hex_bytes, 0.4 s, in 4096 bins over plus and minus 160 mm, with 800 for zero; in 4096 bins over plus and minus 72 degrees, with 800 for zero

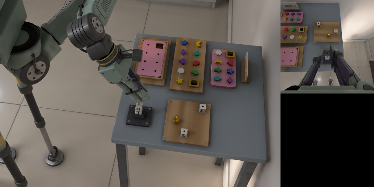R -4 840 664, 53 84 -10, -17 0 -99, 17. Camera 1781, -1 79 62, 100 1 0

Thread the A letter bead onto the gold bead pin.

7D17FC7F5800800800E6E
